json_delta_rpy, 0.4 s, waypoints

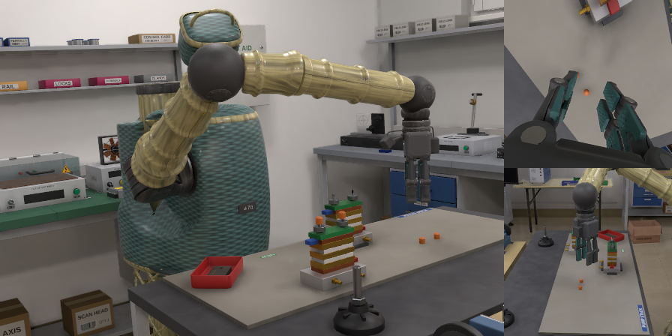R 654 160 125, -1 0 -100, -66 75 1, 42. Camera 1482 -972 410, -78 61 -15, 62 78 -6

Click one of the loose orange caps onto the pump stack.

{"arm": {"position": {"x": 22.9, "y": 34.1, "z": -53.6}, "rotation": {"roll": 0.6, "pitch": -0.6, "yaw": 41.5}}}
